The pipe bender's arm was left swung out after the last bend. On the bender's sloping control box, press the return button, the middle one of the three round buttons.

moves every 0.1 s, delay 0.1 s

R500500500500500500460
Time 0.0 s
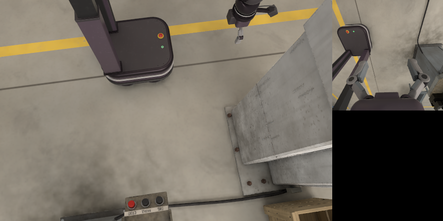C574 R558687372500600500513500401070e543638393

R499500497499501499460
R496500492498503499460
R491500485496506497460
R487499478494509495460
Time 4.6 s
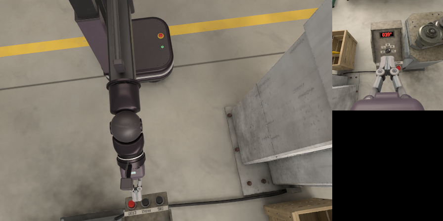C574 R481673242509557418401500490000e474645307

R501527500e501522498
R501526500e501522499
R500524500e500521500
R500525500e500521500
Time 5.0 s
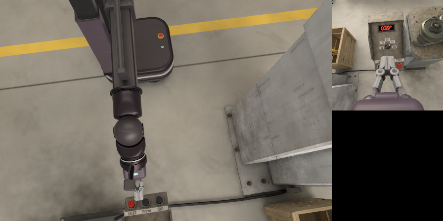C574 R481684242508558419401500490000e475655306

R500526500e500522500
R500525500e500522500
R500525500e500522500
R500525501e501522500
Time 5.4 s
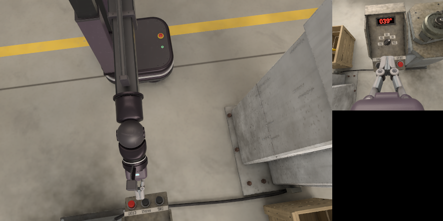C574 R481694241508558419401500490000e475665306

R500525501e501522500
R501524500e501522500
R501525500e501521499
R500525500e500521499
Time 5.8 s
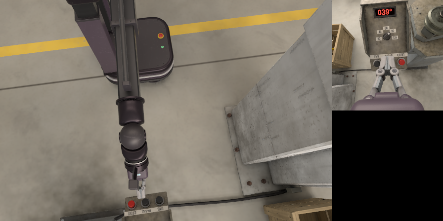C574 R481704242508558419401500490000e475675306

R500525500e500522499
R500525500e500522500
R500525500e501522500
R500525500e501522500
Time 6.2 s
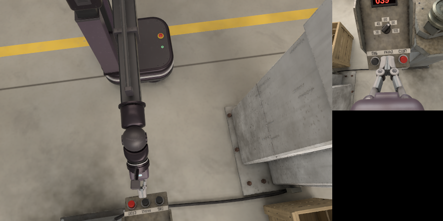C574 R480714242508558419401500490000e475685306

R500525500e501521500
R501524500e501521500
R501521500e501521501
R500516500e500519502
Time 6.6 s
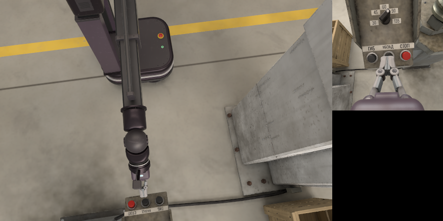C574 R481724241508558419401500490000e475695306

R500510500e500512501
R500504500e500504501
hold
hold
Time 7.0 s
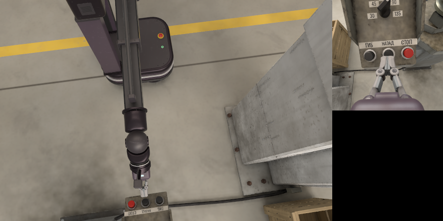C574 R481729241509557418401500490000e475701307

R500502498502500500500
R500505495504500501500
R501508493506500501500
R501510492508500501500
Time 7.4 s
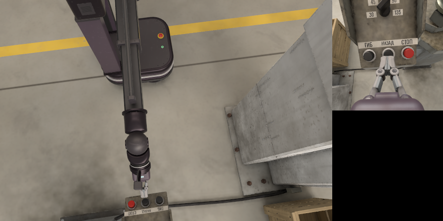C574 R480730240508559420401500490000e475701305

R501510491508500501500
R501510492508500501500
R501509494507500501500
R501507495506500500500
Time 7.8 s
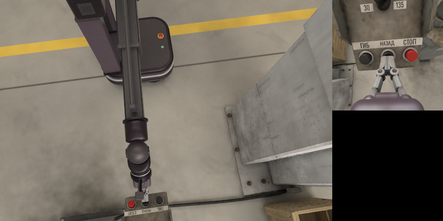C574 R481734237507568427401500490000e475701298

R500506496505500500500
R500506496505500501500
R500505496504500501500
R501505496503500500500
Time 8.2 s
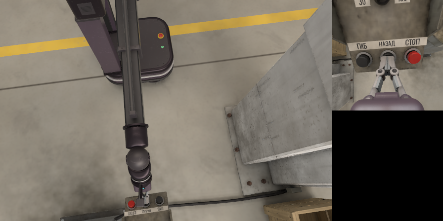C574 R481737235507574433401500490000e476701293

hold
hold
hold
R500501499499500500500
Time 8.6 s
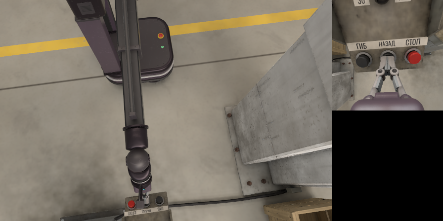C574 R481737235507575434401500490000e476701292

R500497501496500500500
R500491505492500499500
R499485510488501499540
R498483517487501499540
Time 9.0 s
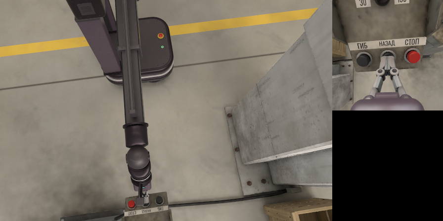C574 R481735236507571430401500490000e475701296

R498484524488500499540
R496487534491500499540
R495490543494500499540
R496494547496500500540
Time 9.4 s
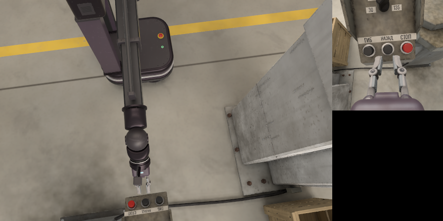C574 R480729247508558419400500490026e474701312

R496497545498500500531
R497499535
R498499524
R499500512
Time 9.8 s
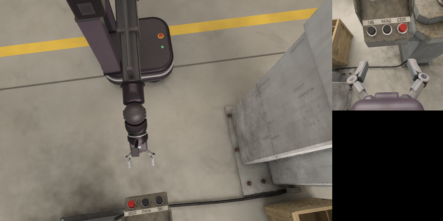C574 R478727266508554416400500490070e472701332

hold
hold
hold
hold
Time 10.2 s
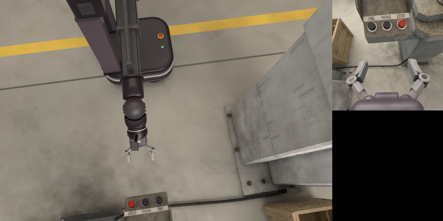C574 R477727269508554416400500490070e471701335

hold
hold
hold
hold
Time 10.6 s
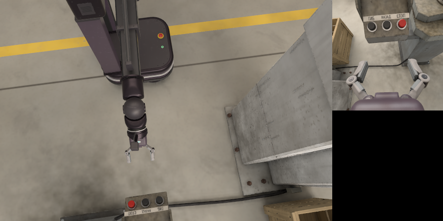C574 R477727269508554416400500490070e471701335

hold
hold
hold
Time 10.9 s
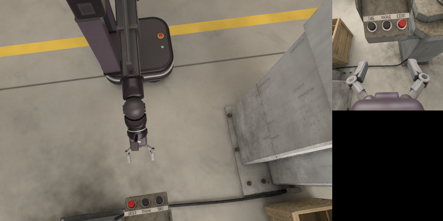C574 R477727269508554416400500490070e471701335

hold
hold
hold
hold
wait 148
done
